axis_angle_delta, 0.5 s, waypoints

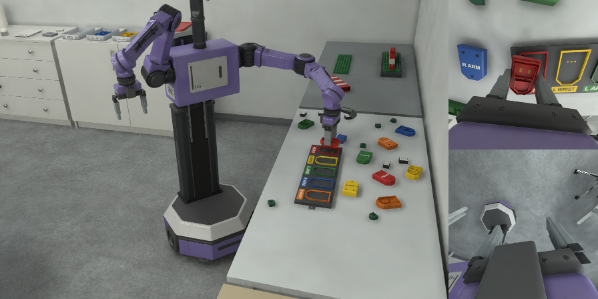R 373 -444 1068, 0 0 -100, 0 -100 0, 94. L 619 341 839, 0 0 -100, 53 -85 0, 51. Base. Camera 1994 -821 1778, -79 37 -48, 45 89 -5

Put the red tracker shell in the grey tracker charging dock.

right position: 0.0 0.0 0.0
left position: 1.5 -1.9 -1.1; rotation: -0.02 -0.03 1.00 13.1; gripper: 4.1
base: 0.0 0.0 0.0
